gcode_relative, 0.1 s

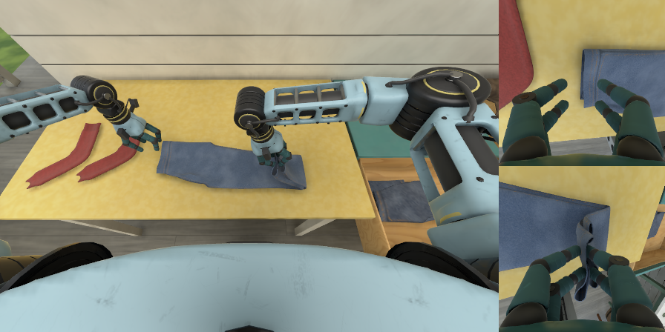R 396 -80 925, -1 -35 -94, 0 -94 35, 0, tips 19 -8 129, 19 6 132, -19 16 128, -19 0 128. L 480 351 887, 1 -10 -100, 0 -100 10, 41, tips 19 29 131, 19 -28 131, -19 -28 131, -19 29 131. Base. Head 0 62. Camera 119 1 1405, 47 0 -88, 0 -100 0

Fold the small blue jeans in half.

T1 G91 G1 X-0.4 Y8.9 Z-5.8 A-2.1 B0.0 C0.0 S0.0
T2 G91 G1 X0.0 Y0.0 Z0.0 A0.0 B0.0 C0.0 S41.4
